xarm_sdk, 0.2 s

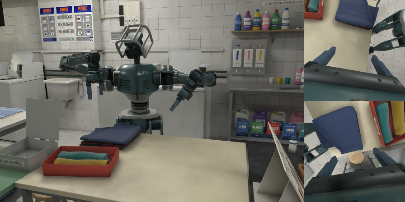R 468 -211 1115, -1 1 -100, 94 -33 -1, 110. L 480 225 1045, -17 -55 -82, -95 30 0, 110. Base. Camera 1923 98 1397, -98 0 -22, 0 100 -2
right.set_servo_cartesian([467.7, -211.4, 1114.8, -179.4, -0.4, 70.9])
right.set_gripper_position(850)
left.set_servo_cartesian([480.4, 225.0, 1044.9, -179.9, -35.0, -107.4])
left.set_gripper_position(850)
base.move(0.0, 0.0, 0.0)

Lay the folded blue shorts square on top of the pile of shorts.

finish()
